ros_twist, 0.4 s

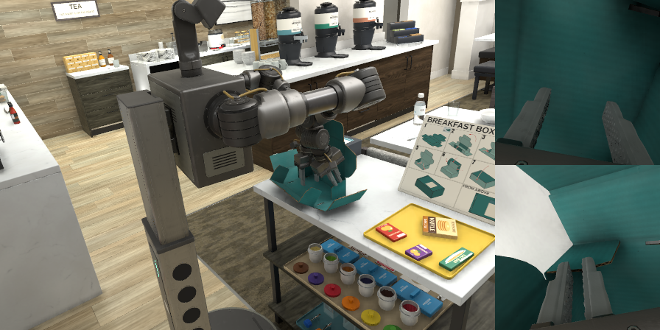R 510 -78 83, 42 -2 -91, -90 6 -42, 12. L 484 54 40, 0 0 -100, 100 -7 0, 53. Base. Camera -284 -1034 719, 38 83 -41, 88 -46 -10

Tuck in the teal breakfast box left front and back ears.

right_twist: {linear: {x: 0.000, y: 0.000, z: 0.000}, angular: {x: 0.00, y: 0.00, z: 0.00}}
right_gripper: {position: 0.012}
left_twist: {linear: {x: -0.052, y: 0.091, z: 0.160}, angular: {x: 0.00, y: 0.00, z: 0.00}}
left_gripper: {position: 0.044}
cmd_vel: {linear: {x: 0.000, y: 0.000}, angular: {z: 0.000}}
